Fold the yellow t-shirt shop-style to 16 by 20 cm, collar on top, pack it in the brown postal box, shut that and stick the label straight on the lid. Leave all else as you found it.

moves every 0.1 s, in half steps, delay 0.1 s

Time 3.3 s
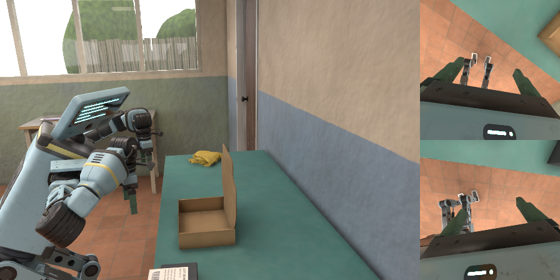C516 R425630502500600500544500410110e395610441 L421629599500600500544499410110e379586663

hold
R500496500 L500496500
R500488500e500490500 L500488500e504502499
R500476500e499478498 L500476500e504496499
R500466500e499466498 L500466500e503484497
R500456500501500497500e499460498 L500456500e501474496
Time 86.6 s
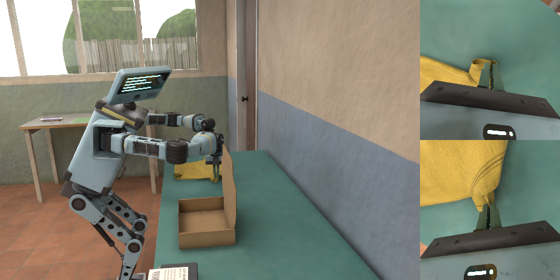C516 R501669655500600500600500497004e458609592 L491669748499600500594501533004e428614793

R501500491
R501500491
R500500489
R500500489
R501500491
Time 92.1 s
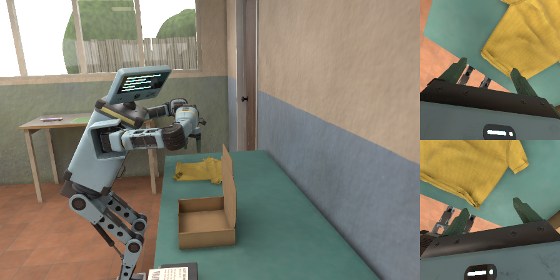C516 R468631663500600500572500431098e456590588 L450635720501600501551500414098e430595793

hold
R500500500 L500500500
hold
hold
R496504499501502502496 L500504500500496500500
R490510501501506502491 L498508501500490500497
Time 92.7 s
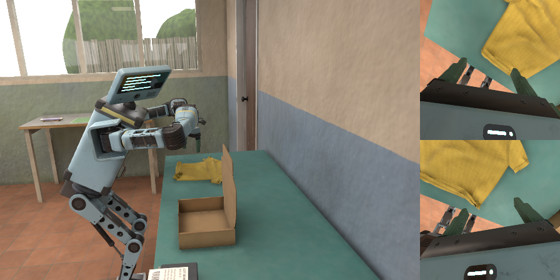C516 R468631663500600501571500430101e456590588 L450635720500600501552500415098e430595793

R484516502500512500500 L496512499498482501500
R479522501498516501494 L494516500498476501495
R477526500498518501500 L492522501500472500500
R475528500500520500494 L491524499500470500495
R473528501500520500500 L493522498500470500500
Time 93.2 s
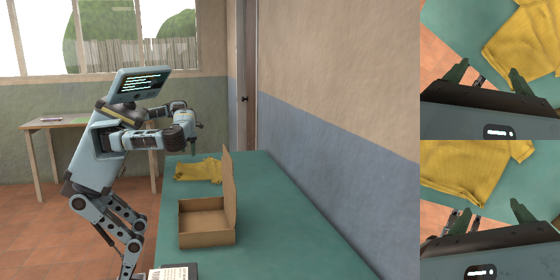C516 R462637663500600500560500420080e456593587 L448640720500600500571500429086e429598794

R471528502500520500493 L494522500500468500496
R471526502500520500500 L492524501500468500500e498504501
R473528501500520500494 L492524501500470500496
R472528499500520500500e500508500 L491522499500470500500
R472528499500520500493e499506498 L491522499500468500495
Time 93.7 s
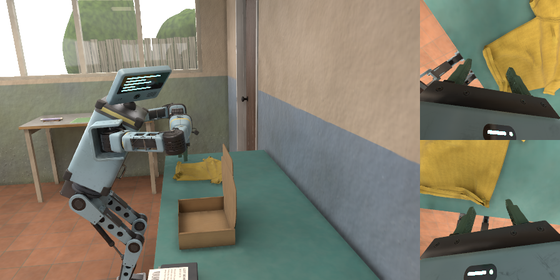C516 R455644663500600500545500411067e456596587 L446646720500600500587500451078e429599795

R473526501500520500500 L492522501500468500500
R473528501501518502494 L494522500500470500496
R473530501501518502500 L492524501500470500500
R473530501500520500493 L492524501500468500497
R475532502500520500500 L494526500500468500500
